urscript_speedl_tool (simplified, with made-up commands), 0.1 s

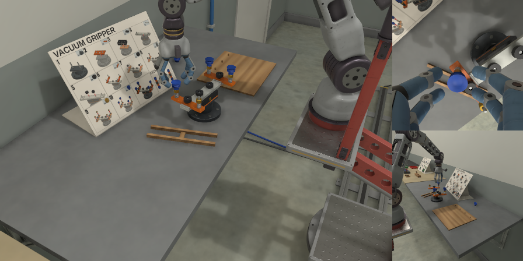R -65 582 939, 0 100 0, 96 0 29, 42, tips 18 -29 146, 18 29 147, -18 29 147, -18 -28 147. Base. Camera 750, 0 65 76, 100 0 0

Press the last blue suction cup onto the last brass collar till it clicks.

speedl(in_tool([0.155, 0.042, -0.133, 0.00, 0.00, 0.00]), a=5)
rq_move(170)
set_thumb([0.000, 0.000, 0.000])
set_index([0.000, 0.000, 0.000])
set_middle([0.000, 0.000, 0.000])
set_ring([0.000, 0.000, 0.000])
set_base([0.000, 0.000, 0.00])
